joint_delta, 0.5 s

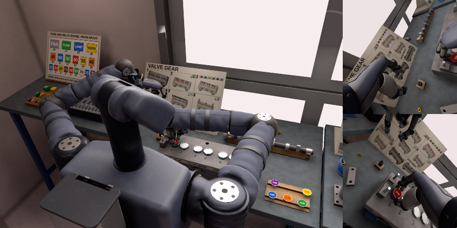R joints 88 7 -88 113 52 -96 94, 439 87 124, 0 0 -100, 99 15 0, 25, tips 15 26 124, 24 66 126, 6 66 125, -10 42 58, -22 41 53. L joints 88 60 -74 104 89 -68 5, 554 229 201, 0 1 -100, -78 63 0, 40, tips 14 -19 124, 24 -75 125, 6 -74 125, -10 -40 66, -21 -39 60. Torso joints 618. Base. Camera -323 -330 874, 71 39 -58, 43 -90 -8

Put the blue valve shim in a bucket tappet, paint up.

R500500500500500500500508t500497500i500505500m500505500r500500502l500499504 L500500500500500500500501t500500500i500500500m500500500r500500500l500500500
